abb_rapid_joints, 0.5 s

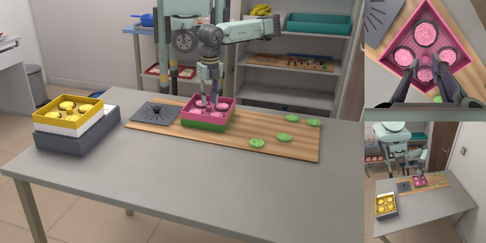R joints -89 100 76 130 74 94 104, 552 139 95, 0 0 -100, -56 83 0, 30. Torso joints 618. Base. Camera 1719 247 656, -86 -16 -49, -17 99 -2
MoveAbsJ [-89.4,99.7,76.3,129.6,73.6,94.2,104.2], vmax, fine, tool0;
g_MoveTo 29.7;
Set_torso [617.9];
Set_base [0.0,0.0,0.0];

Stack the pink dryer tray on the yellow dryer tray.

MoveAbsJ [-89.5,98.1,79.5,130.7,76.8,92.6,103.8], vmax, fine, tool0;
Set_base [-0.1,0.2,0.0];
